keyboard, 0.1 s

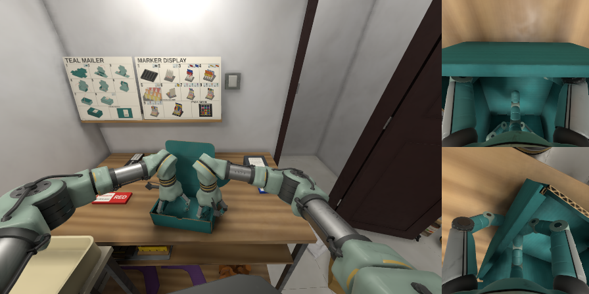R -43 538 383, 1 100 0, -99 1 16, 17, tips 0 -27 138, 7 9 127, -7 9 127. L -195 543 411, 1 100 -1, -37 1 93, 73, tips 0 44 146, 38 -22 147, -38 -22 146. Base. Head -12 30. Camera 560, 0 51 86, 100 0 0

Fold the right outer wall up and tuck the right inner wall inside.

R> d1 x9 thumb 0 -7 1 index -1 -2 1 middle 1 -1 2 L> z11
